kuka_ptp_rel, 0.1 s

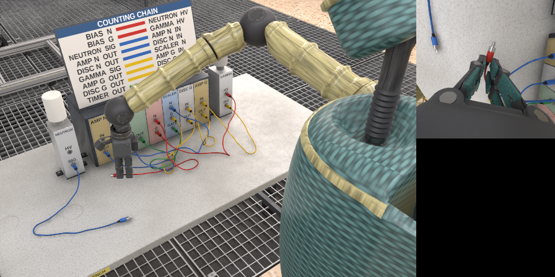R joints 107 7 62 88 -72 -61 17, 748 169 86, 5 6 -100, 83 -56 0, 12. Torso joints 642. Camera -209 644 961, 61 -53 -59, -67 -74 -3

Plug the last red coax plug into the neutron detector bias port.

PTP_REL {A1 0.89, A2 -2.22, A3 -0.60, A4 -2.62, A5 2.24, A6 -0.10, A7 9.03}
GRIP(6.4)
